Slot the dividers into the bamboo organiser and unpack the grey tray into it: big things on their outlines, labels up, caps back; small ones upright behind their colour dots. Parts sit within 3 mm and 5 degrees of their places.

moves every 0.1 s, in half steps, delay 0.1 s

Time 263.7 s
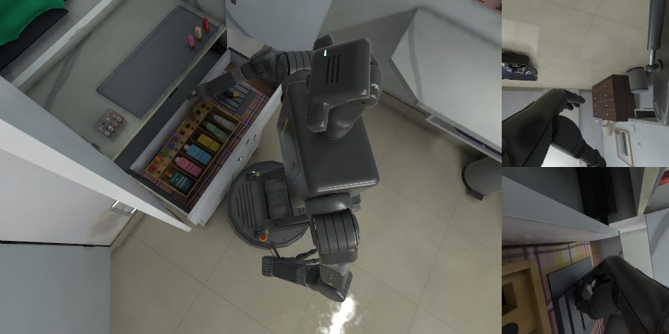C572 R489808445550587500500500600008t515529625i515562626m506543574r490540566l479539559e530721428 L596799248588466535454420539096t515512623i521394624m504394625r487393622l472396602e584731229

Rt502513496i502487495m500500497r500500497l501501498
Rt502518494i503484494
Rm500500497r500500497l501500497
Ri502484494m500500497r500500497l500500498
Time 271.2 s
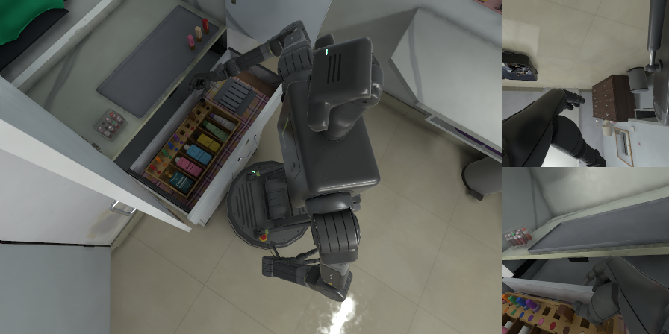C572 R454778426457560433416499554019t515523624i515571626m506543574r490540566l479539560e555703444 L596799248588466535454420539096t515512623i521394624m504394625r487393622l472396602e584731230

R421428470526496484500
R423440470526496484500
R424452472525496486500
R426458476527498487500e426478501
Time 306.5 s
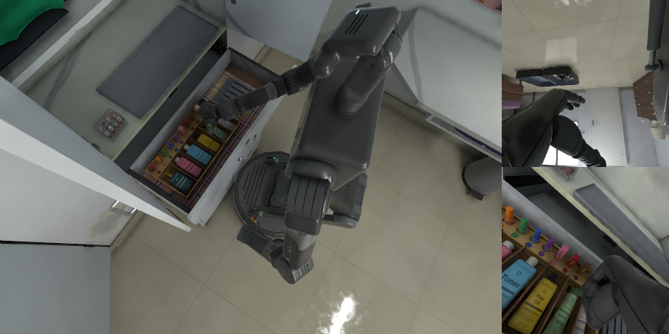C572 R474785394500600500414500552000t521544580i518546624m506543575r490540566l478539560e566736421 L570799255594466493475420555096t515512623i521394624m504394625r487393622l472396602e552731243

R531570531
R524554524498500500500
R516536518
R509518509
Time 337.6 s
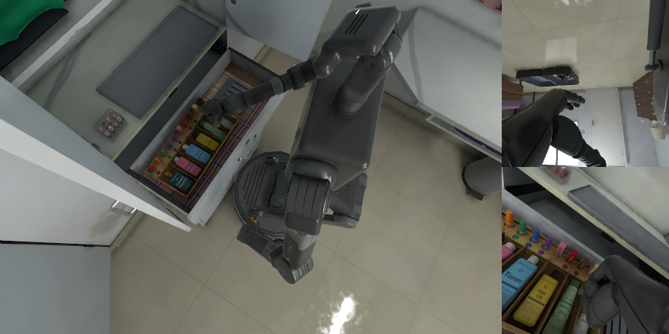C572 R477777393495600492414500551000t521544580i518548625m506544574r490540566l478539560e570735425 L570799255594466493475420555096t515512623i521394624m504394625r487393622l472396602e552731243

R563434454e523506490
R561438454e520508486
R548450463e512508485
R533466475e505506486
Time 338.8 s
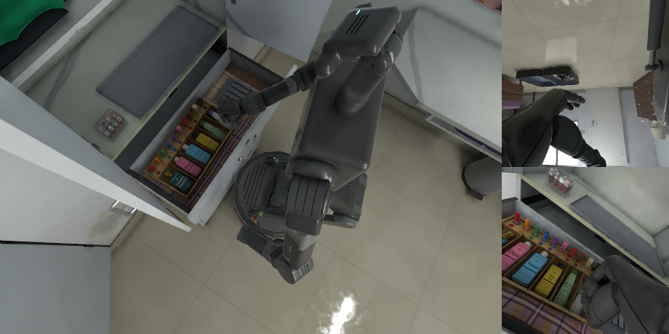C572 R492764387495600492414500551000t521544580i518548625m506544574r490540566l478539560e576735425 L570799255594466493475420555096t515512623i521394624m504394625r487393622l472396602e552731243

R479568568
R479568570e513484531
R479568570e507484529
R479566568e502486522
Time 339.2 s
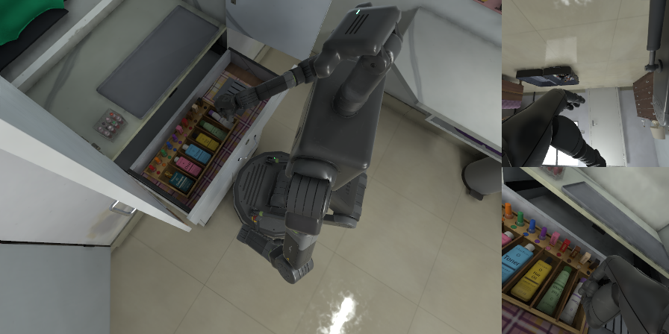C572 R487779401496600492414500551000t521544580i518548625m506544574r490540566l478539560e579732431 L570799255594466493475420555096t515512623i521394624m504394625r487393622l472396602e552731243

R479566564e499492514
R482566557e495496508
R488562539e494502499
R494554519e495504491
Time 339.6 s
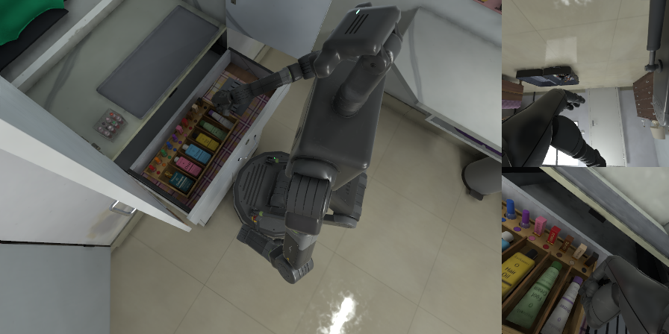C572 R483795414496600492414500551000t521544580i518548625m506544574r490540566l478539560e578730435 L570799255594466493475420555096t515512623i521394624m504394625r487393622l472396602e552731243

R497546506e495508485
R498538502e495508485
R500526500
hold
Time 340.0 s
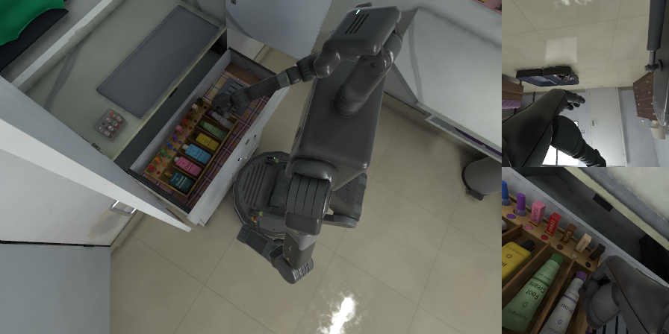C572 R483803415495600492414500551000t521544580i518548625m506544574r490540566l478539560e578732432 L570799255594466493475420555096t515512623i521394624m504394625r487393622l472396602e552731243

hold
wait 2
R498508500
R500514500
R500514500
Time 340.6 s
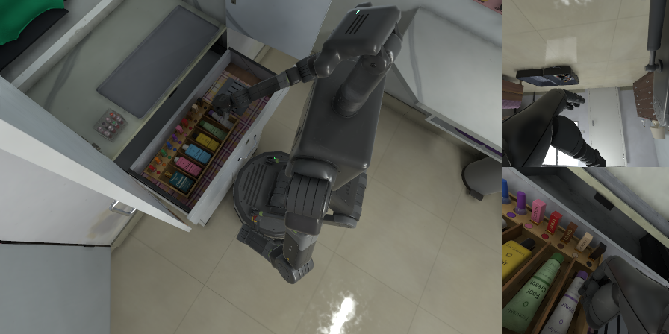C572 R483804415495600492414500551000t521544580i518548625m506544574r490540566l478539560e577732431 L570799255594466493475420555096t515512623i521394624m504394625r487393622l472396602e552731243

R498510500
R496506502
R496502502
R494502501
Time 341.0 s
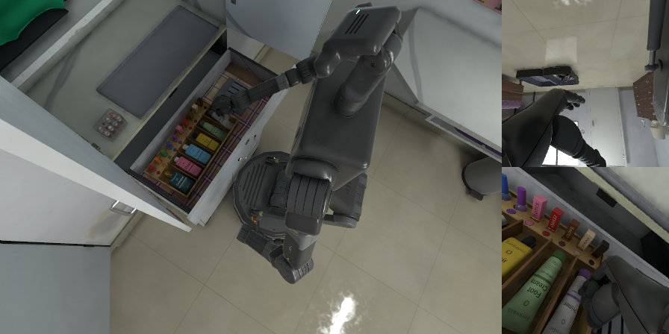C572 R483806415495600492414500551000t521544580i518547624m506544574r490540566l478539560e577732431 L570799255594466493475420555096t515512623i521394624m504394625r487393622l472396602e552731243

R494502501
R494502503i499502501
R494502503
hold
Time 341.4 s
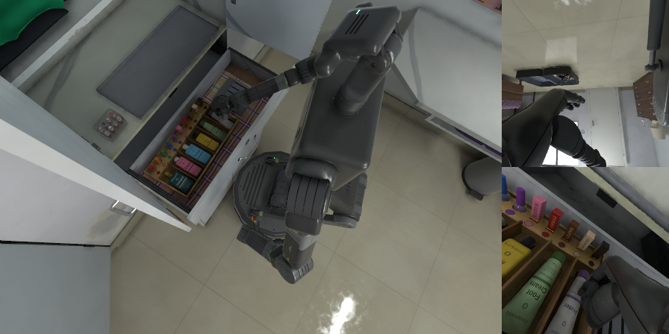C572 R481806415495600492414500551000t521544580i518546624m506544574r490540566l478539560e576732431 L570799255594466493475420555096t515512623i521394624m504394625r487393622l472396602e552731243

Ri499504501
hold
hold
hold
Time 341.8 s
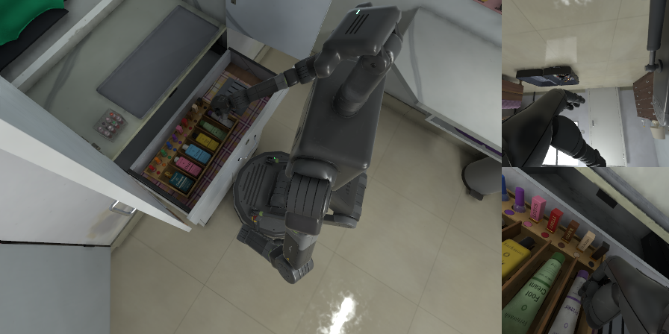C572 R481806415495600492414500551000t521544580i518546624m506544574r490540566l478539560e576732431 L570799255594466493475420555096t515512623i521394624m504394625r487393622l472396602e552731243

R498502498i499505501
R496502498
R496502498
Ri499506502
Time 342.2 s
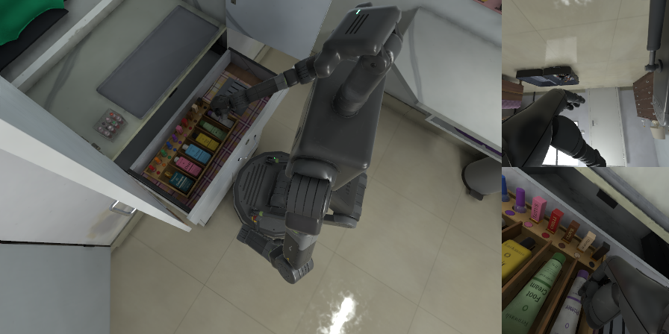C572 R481806415495600492414500551000t521544580i518546624m506544574r490540566l478539560e576733430 L570799255594466493475420555096t515512623i521394624m504394625r487393622l472396602e552731243

hold
R500500502
R500500502i499506502
R500496502
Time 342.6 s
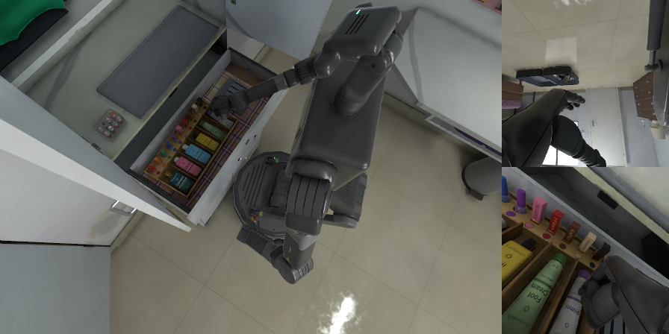C572 R481806415495600492414500551000t521544580i517548625m506544574r490540566l478539560e575733430 L571799255594466493475420555096t515512623i521394624m504394625r487393622l472396602e552731243

R500492502
R502486502i499501500
R504482502i500497499
R504486500i501496499
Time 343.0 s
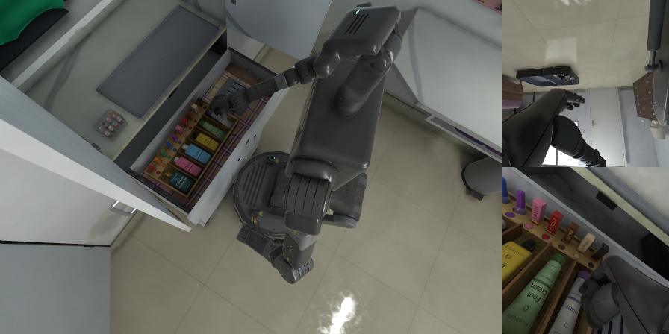C572 R481804415495600492414500551000t521544580i517551625m506544574r490540566l478539560e576732431 L570799255594466493475420555096t515512623i521394624m504394625r487393622l472396602e552731243

hold
hold
R498500502
hold
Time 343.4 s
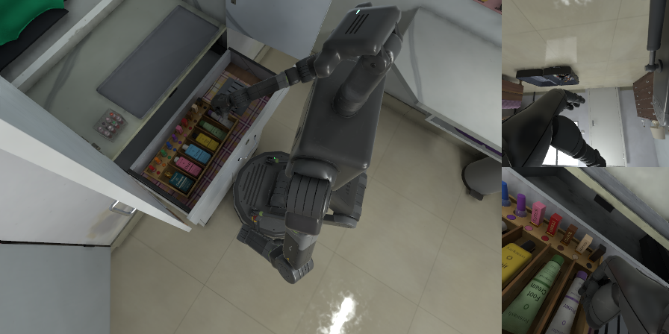C572 R481802415495600492414500551000t521544580i517548625m506544574r490540566l478539560e577732432 L570799255594466493475420555096t515512623i521394624m504394625r487393622l472396602e552731243

hold
R500476502
R498450502
R498430500e503484526
R500422498e501484528
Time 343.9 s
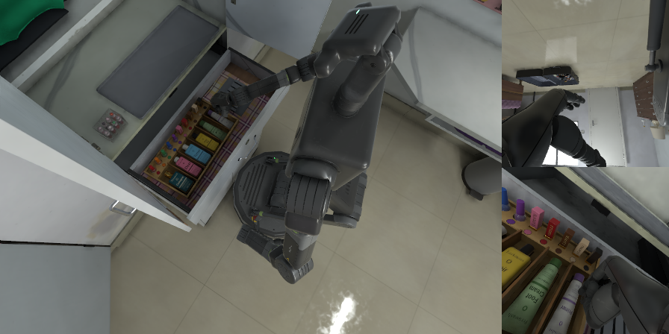C572 R481795415495600492414500551000t521544580i517548625m506544574r490540566l478539560e578730435 L570799255594466493475420555096t515512623i521394624m504394625r487393622l472396602e552731243

R507418489e504486522
R513418475e507490513
R525426456e508498501
R534434441e509506491
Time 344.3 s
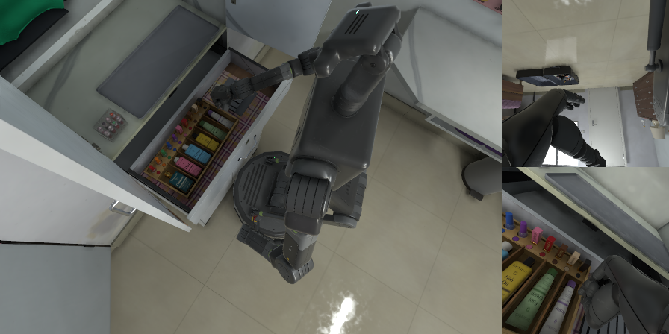C572 R483780412495600492414500551000t521544580i517548625m506544574r490540566l478539560e578728438 L570799255594466493475420555096t515512623i521394624m504394625r487393622l472396602e552731243

R541440432e508512483
R541440430e504516476
R541444430e499518472
R539446434e495518467
